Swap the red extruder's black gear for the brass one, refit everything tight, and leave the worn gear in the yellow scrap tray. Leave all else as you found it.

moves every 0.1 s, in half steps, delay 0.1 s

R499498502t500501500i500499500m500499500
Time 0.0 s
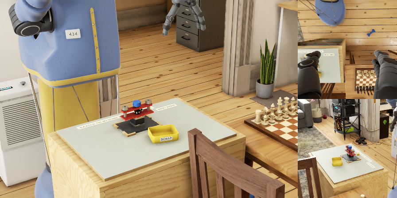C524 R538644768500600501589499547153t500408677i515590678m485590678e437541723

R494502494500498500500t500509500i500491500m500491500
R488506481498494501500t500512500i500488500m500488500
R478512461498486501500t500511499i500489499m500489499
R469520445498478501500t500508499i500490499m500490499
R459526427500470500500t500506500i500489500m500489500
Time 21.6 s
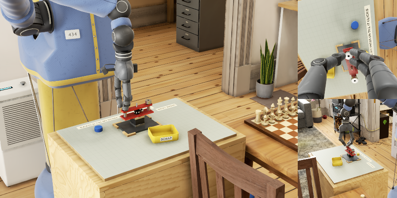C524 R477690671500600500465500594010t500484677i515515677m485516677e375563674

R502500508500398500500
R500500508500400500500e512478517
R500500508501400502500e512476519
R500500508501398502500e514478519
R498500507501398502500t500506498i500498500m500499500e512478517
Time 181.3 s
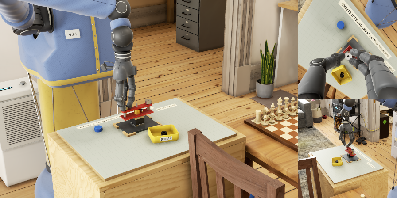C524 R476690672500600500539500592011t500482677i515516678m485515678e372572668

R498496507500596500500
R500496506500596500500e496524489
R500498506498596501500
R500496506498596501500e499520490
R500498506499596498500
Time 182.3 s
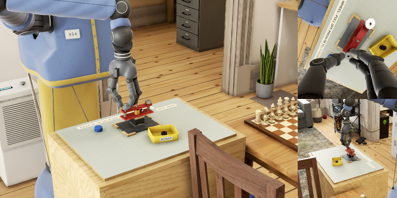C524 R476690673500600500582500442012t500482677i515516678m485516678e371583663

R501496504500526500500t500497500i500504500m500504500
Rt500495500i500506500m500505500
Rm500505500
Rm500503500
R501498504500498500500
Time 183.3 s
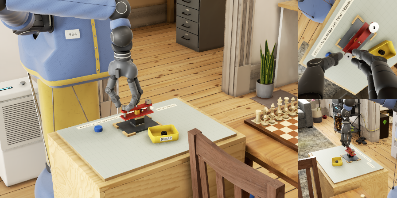C524 R476690672500600500595500470025t500476677i515523678m485523678e371582663

R500498500500404500500e500482508
R500498500500402500500
R502496501500402500500
R502496501500404500500e505484509
R502498501500404500500
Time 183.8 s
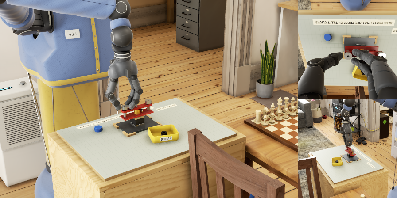C524 R476690672500600500583500556025t500476677i515523678m485523678e371577665

R502496501500404500500
R502496501500404500500e507480510
R503498503501402502500
R503498503499400502500
R503498503500398500500e506480513
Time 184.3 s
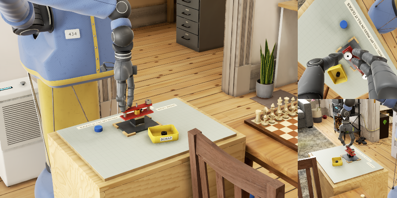C524 R477690672500600500508500600025t500476677i515523678m485523678e373571669

R501496504500398500500
R501496504500400500500
R503496503500400500500e508478514
R504498505501400502500
R502498506501400502500
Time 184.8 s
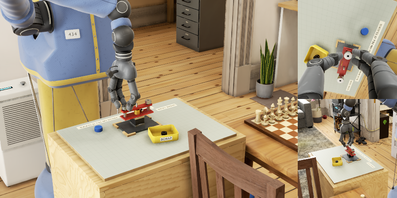C524 R477690672500600500424500565025t500476677i515523678m485523678e375565673

R502498506500400500500e507478515
R501498504500400500500
R499496504500398500500e508474519
R501498504502398501500
R501496504501400502500
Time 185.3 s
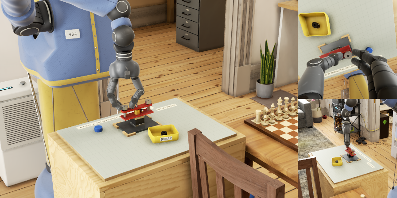C524 R477690673500600500403500478025t500476677i515523678m485523678e377557678

R499496504500400500500e510476520
R499496504500400500500
R497496503500398500500t500503500i500499500m500498500
R497498505502400501500t500506500i500495500m500494500e510478520
R499498502501400502500
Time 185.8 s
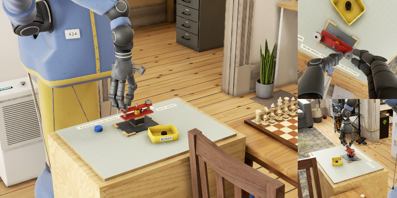C524 R477690673500600500460500408023t500477677i515523678m485522678e380550683

R499498504500418500500t500506500i500495500m500494500
R499496504500456500500t500501500i500495500m500494500
Ri500499500m500499499
R501498502t500504498i500497499m500497498
Rt500508497i500496498m500496498
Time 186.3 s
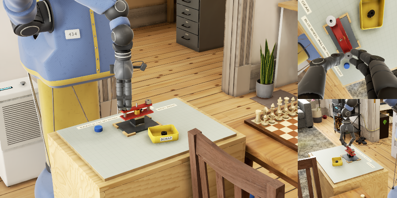C524 R477690673500600500506500400014t500481677i515518679m485517679e382546687

hold
Rt500506498
R501496504m500495498
hold
Ri500496498
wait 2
R503496503500542500500
R503496503499582498500e491524478
R502498501499600498500t500506498i500495499m500494498
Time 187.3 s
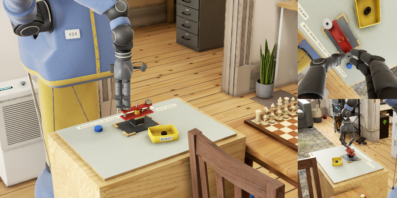C524 R477690674500600500485500401012t500484676i515518677m485517678e381547686

R502498501500602500500i500494498m500493498
R502498501500602500500t500507497e492532475
R502498501498600501500
R501496502498600501500m500494498
R501498502498600499500e491530476
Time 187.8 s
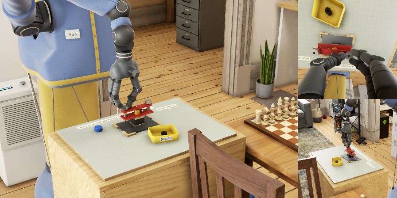C524 R477690673500600500412500453011t500483676i515517677m485516678e379554680

R501498502499602498500
R499496502500602500500
R498498501500600500500e494528481
R499498502498600501500
R499498502498600501500
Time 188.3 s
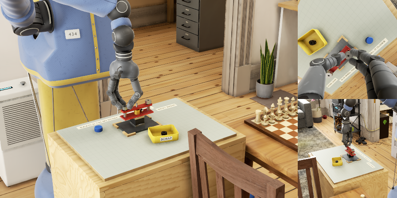C524 R477690672500600500410500543011t500482677i515516677m485515678e376561675

R499498502500600500500i500497499m500497499e492530481
R497498503500600500500
R497498503500602500500e493528483
R497498503500602500500
R495498506500600500500
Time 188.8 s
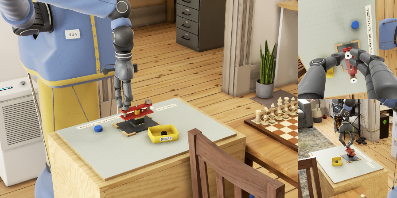C524 R477690672500600500472500596011t500482677i515516677m485515678e374568670

R497498505498600501500e493526485
R497498505498598501500
R498498507500598500500e494522487
R498498507500596500500
R498498507500596500500
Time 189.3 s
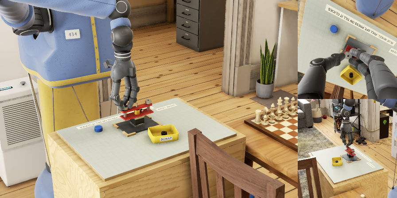C524 R476690672500600500559500581011t500482677i515515677m485515678e372574667

R498500507500596500500e496526489
R500500508499596498500
R500498508500596500500e499522490
R500500508500596500500e501522489
R502500508500598500500t500506498i500498500e501522489
